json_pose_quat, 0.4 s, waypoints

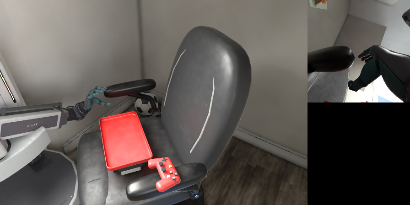R 186 533 667, 90 41 12, -12 -1 99, 80, tips 15 0 122, 22 95 122, 4 95 123, -12 96 119, -28 95 102. Camera 935 -46 1345, -47 63 -62, 80 60 -1
{"arm": {"position": [0.186, 0.533, 0.667], "rotation": [0.418, 0.347, 0.567, 0.619], "gripper": 0.080, "thumb": [0.015, 0.000, 0.122], "index": [0.022, 0.095, 0.122], "middle": [0.004, 0.095, 0.123], "ring": [-0.012, 0.096, 0.119], "little": [-0.028, 0.095, 0.102]}}

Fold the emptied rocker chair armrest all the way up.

{"arm": {"position": [0.157, 0.585, 0.656], "rotation": [0.293, 0.260, 0.609, 0.690], "gripper": 0.079, "thumb": [0.015, 0.000, 0.121], "index": [0.022, 0.095, 0.121], "middle": [0.004, 0.095, 0.122]}}
